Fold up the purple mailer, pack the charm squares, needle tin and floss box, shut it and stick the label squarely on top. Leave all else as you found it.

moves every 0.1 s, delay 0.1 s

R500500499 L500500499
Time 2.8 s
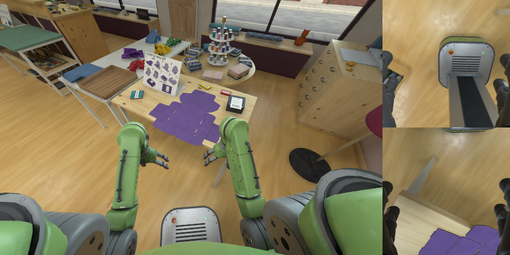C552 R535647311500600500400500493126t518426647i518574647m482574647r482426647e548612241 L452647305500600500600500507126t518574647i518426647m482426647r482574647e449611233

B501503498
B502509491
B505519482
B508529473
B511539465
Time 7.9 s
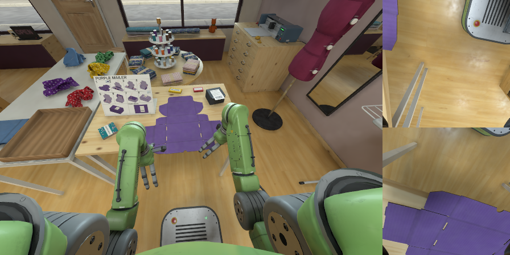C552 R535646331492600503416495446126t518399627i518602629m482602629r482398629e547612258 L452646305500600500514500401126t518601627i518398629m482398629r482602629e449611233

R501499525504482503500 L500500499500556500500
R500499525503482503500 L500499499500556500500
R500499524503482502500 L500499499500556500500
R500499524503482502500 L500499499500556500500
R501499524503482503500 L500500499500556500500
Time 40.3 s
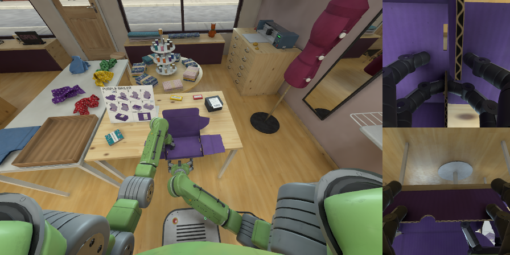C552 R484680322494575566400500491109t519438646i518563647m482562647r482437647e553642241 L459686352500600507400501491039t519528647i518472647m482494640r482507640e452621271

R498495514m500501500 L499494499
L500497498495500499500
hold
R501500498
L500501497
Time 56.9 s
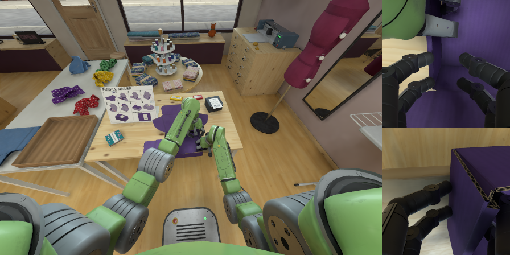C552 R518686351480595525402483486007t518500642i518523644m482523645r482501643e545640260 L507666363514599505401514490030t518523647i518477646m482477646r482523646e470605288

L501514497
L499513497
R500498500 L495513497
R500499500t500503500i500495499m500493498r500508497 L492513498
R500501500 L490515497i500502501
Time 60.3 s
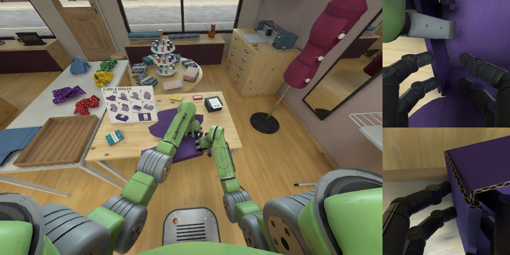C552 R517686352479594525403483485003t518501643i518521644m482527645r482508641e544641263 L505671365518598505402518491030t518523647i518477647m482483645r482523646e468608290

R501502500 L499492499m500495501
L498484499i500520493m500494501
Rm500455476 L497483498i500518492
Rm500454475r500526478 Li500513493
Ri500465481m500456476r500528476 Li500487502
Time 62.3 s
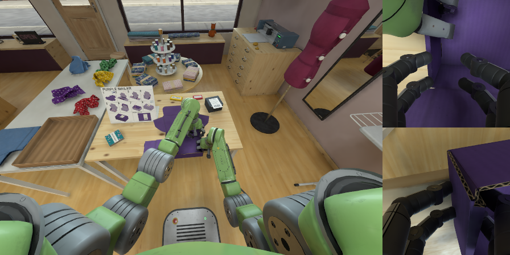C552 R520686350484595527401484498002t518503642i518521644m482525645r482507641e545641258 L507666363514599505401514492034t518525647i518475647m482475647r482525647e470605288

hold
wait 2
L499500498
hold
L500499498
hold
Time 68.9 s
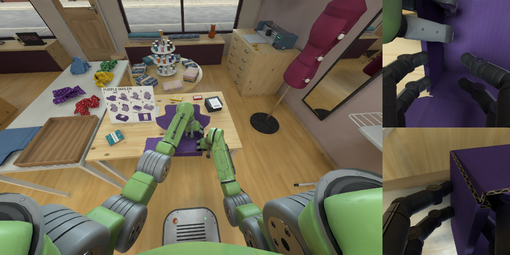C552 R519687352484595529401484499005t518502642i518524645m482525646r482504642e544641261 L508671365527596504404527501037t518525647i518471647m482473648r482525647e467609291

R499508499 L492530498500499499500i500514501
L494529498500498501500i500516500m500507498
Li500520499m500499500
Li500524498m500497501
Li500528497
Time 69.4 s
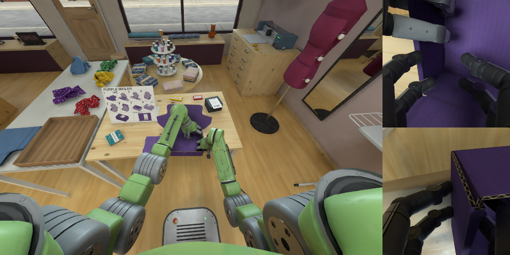C552 R520687352484594529401484499005t518502642i518524645m482525646r482504642e545641260 L507673365537593503407537501046t518525647i518463649m482478646r482525647e463612290

Li500530495m500498500
R498506499t500509495i500483494m500479492r500515491 L498519497500499510500t500506500i500525496m500493500r500506500
R498504499t500518487i500468485m500464482r500528479 L501508497500498515500t500512500i500520496m500487500r500512500
R499502499t501522483i500463480m500458476r500532474 L503497497501498519500t500512500i500515497m500487500r500512500
R500499499t501521484 L503486497501499518500i500512498
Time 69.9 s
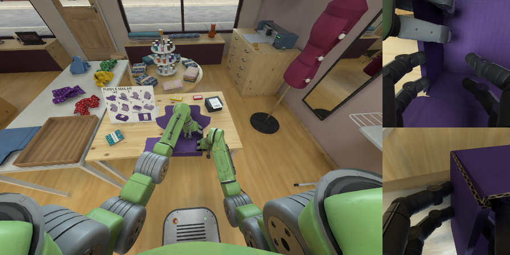C552 R520687350484595528401484499002t518503641i518522645m482524645r482505641e545641259 L507672363529596502404529499048t518533647i518469647m482468647r482532647e465610289

R500498499i500463480m500458477r500530475 L494477495501499514500i500508498r500504500
Rt500520485 L481470493501499508500i500489501
R499498498500499500500 L468478488500500505500i500484501
R499499499500498500500 L459488487498500504500i500485501
R499499500500497500500 L455495486497500504500
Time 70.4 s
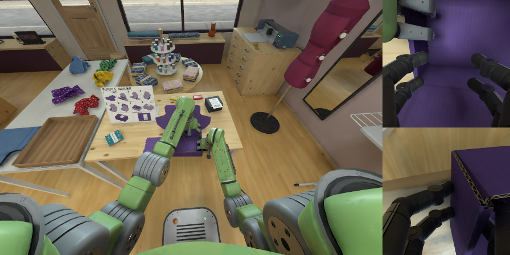C552 R520686349484595527401483498002t518504641i518522645m482524645r482505641e545641258 L498662359512599503401512499054t518538647i518468647m482462646r482538647e466606285

R499500501500496500500 L454497486498500504500
R500500501500496500500 L465498489498500504500
R500500500500496500500 L482499493
R500500500500497500500
hold
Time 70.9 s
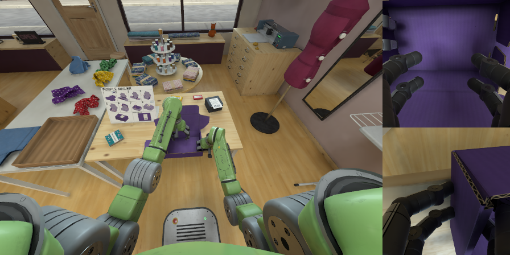C552 R520687350482595526402483492002t518504641i518522645m482524645r482505641e545641259 L482660355507600500400507498059t518538647i518462647m482462646r482538647e460607280

hold
L499500499
L499500499
Rt500519486
Rt500515490i500470486m500467484r500524482 L497500498500500499500
R500499499501500500500t500505497i500489497m500488497r500509495 L485500495500499498500
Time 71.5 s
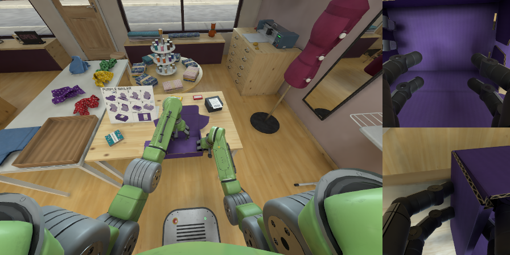C552 R520687350482595526402484491002t518504641i518522645m482524645r482505641e545641259 L482660355507600500400507498059t518538647i518462647m482462646r482538647e460607280

R500498499t500499500i500501500m500500501r500499500 L471500493500498496500
Rt500499500m500501500 L463500491501498495500
R499498499t500499500i500501500m500501500r500499500 L462500490501498494500
R496498501497499498500t500498500i500501500m500501499r500499500 L463501490500497494500
R494498503494499495500t500491501i500505500m500505500r500492501 L463501490500497495500
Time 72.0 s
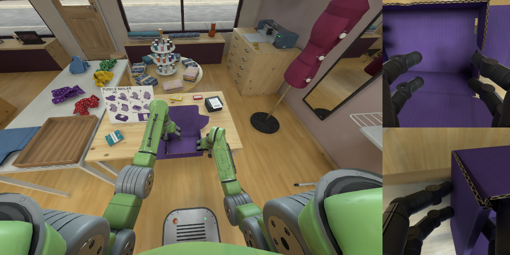C552 R520686350482595526402484491007t518501642i518525645m482527646r482503642e545640260 L467660351515599502401515495059t518538647i518462647m482462646r482538647e451609273

R492497505493499494500t500477503i500514501m500512500r500474503 L464503489500498495500
R492497505492499494500t500472504i500519501m500516501r500465503 L465506487500499494500e486509489
R492497504492499494500t500473503i500520501m500519501r500468503 L466508484500499494500
R493498504492499494500t500478501i500519500m500519500r500476501 L467510481500499494500
R495500505493499494500t500480501i500518500m500519500r500481501 L469511480500499493500
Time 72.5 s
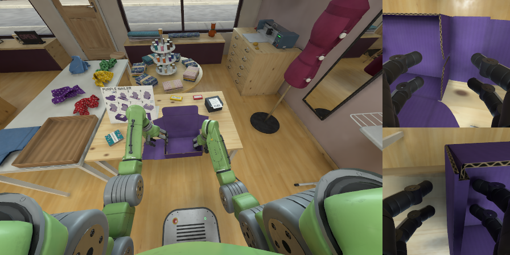C552 R516685352491599514401492491054t518472646i518543647m482542647r482472646e541637270 L451662345524597502403525492059t518538647i518462647m482462646r482538647e445612268

R497502507493500494500i500511500m500512499r500487500 L470513480500500493500
R498503507493501494500i500504500m500504500 L471514480501500493500
R499504507494500494500i500499500m500499500 L470514480501500493500
R499506504496500496500i500497500m500496500 L470513480500500493500
R500508501i500496500m500496500 L473512481500500494500
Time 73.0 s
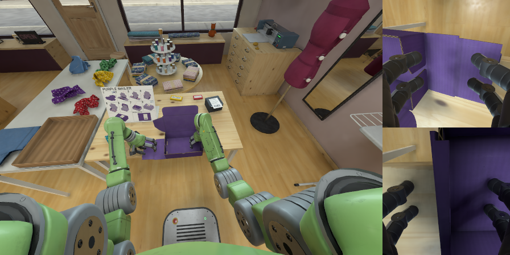C552 R515686356501600502400501491089t518453647i518558647m482559647r482453647e537632281 L435669336537593504408537492059t518538647i518462647m482462646r482538647e440615261

R501509499i500495500m500495500 L483507487
R502510498i500495500m500496500 L494503494500500499500
R502511498i500495500m500495500
Ri500495501
Ri500494501m500495501
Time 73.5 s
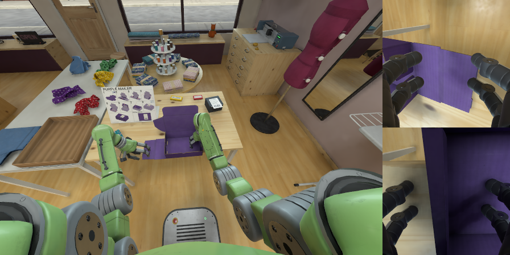C552 R514688357500600501400500491086t518453647i518555645m482555646r482453646e536632284 L428672331543590504410543492059t518538647i518462647m482462646r482538647e437616261

hold
Ri500494502m500495502
Ri500493502m500494502
L502499501
Ri500493502
Ri500492502
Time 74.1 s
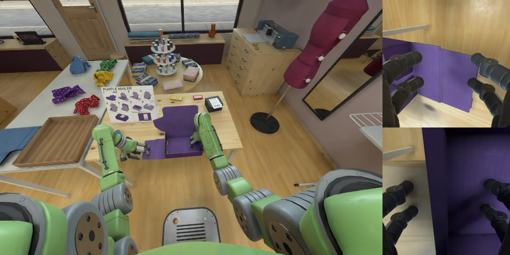C552 R514688357499600501400499490086t518452647i518554646m482554646r482453646e537632284 L428672332542590504410543492059t518538647i518462647m482462646r482538647e437616261

Rm500494501 L501500501
Ri500492502
Ri500491502m500493501
L503506491500500498500
L508518473500500494500
Ri500491502 L509528468500500493500
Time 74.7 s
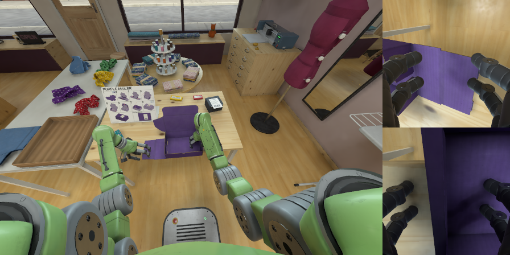C552 R514688357499600500400499490085t518452647i518554646m482553646r482453646e537632284 L429674329544590504411544492059t518538647i518462647m482462646r482538647e438616260

L504533479500500495500
L499531495
Ri500490501m500494501 L497528505
L498519512
L501509517
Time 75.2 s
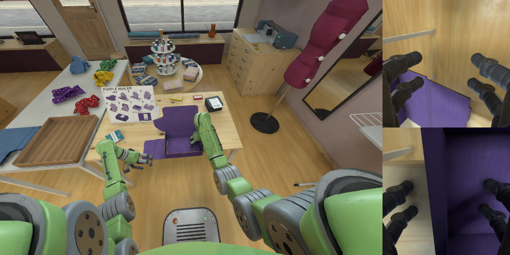C552 R514688357499600500400499491085t518452647i518554647m482552647r482453646e537632284 L430689323550586504414550492059t518538647i518462647m482462646r482538647e439623256

Ri500490501 L503500518
L505493515
L505486510
L504479505
Ri500489502 L505472502500500501500
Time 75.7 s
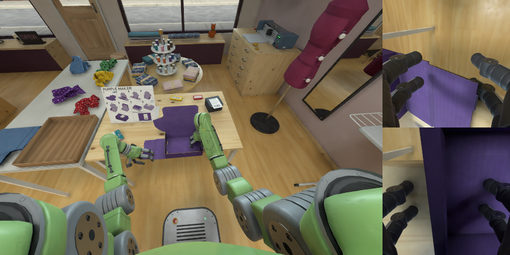C552 R514688357499600500400499490084t518452647i518553646m482552647r482453646e537632284 L431687330550587504414550492059t518538647i518462647m482462646r482538647e437622261

L509464502500500502500
Rm500496502 L515461503500500503500
Rm500496501 L521461503500500504500
Rm500496501 L526464503499501505500
L531468504499501506500
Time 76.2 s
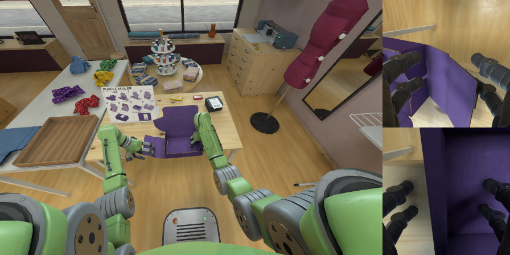C552 R514688357499600500400499491084t518452647i518553647m482552647r482453646e537632284 L437669331545589505411545492059t518538647i518462647m482462646r482540647e440616259

L535473504499500505500e511493497
Re498502498 L538478504499500504500r500497500e511500498
Ri500488501m500497501 L540483504
L543488504500501501500r500496500
Re498501498 L543494504e509503501
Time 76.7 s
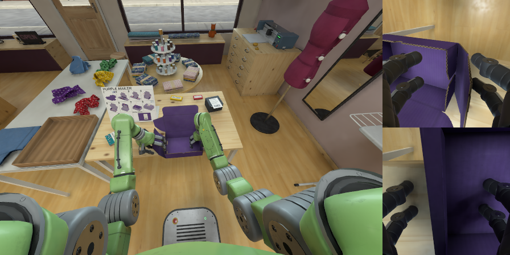C552 R514688357499600500400499491084t518452647i518553647m482552647r482453646e537631284 L455657333537593503408537492059t518538647i518462647m482462646r482540647e446612257

Rm500497500 L543499504r500496500
L541505504
L537509504
L530514505500500500500
Ri500488501m500498501 L523520504500500502500
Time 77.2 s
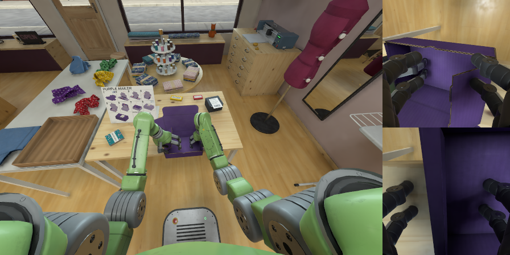C552 R514688357499600500400499491084t518452647i518553647m482552647r482453646e537631284 L475658335536593503407537492059t518538647i518462647m482462646r482541647e450614258

L515524503r500494499
L509524502500500501500
Ri500487501 L504518502
L501510501
Rm500498500 L500503500500500500500r500501501
